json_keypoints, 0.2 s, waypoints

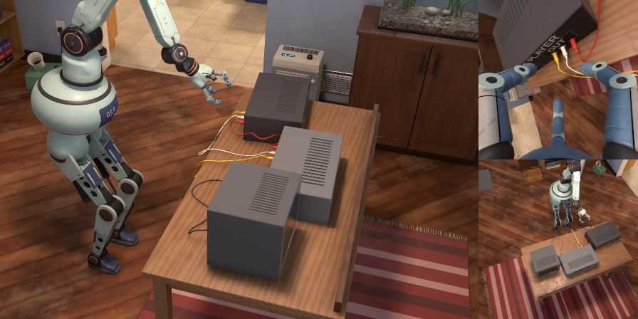R 498 80 168, 56 40 -72, -62 -37 -69, 72, tips 0 -43 146, 38 22 147, -39 22 147. Base. Camera 1130 -1840 1307, -22 78 -58, 95 30 3
{"arm": {"points": [430.5, 31.5, 254.2, 526.5, 97.1, 199.5, 469.5, 63.0, 135.8], "thumb": [0.0, -42.9, 146.1], "index": [38.5, 22.4, 146.9], "middle": [-38.7, 22.2, 146.7]}, "base": [0.0, 0.0, 0.000]}

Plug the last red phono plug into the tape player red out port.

{"arm": {"points": [411.8, 29.7, 271.9, 506.8, 100.3, 221.3, 454.5, 60.9, 154.5], "thumb": [0.0, -45.2, 147.2], "index": [38.8, 22.5, 146.8], "middle": [-38.9, 22.4, 146.6]}}
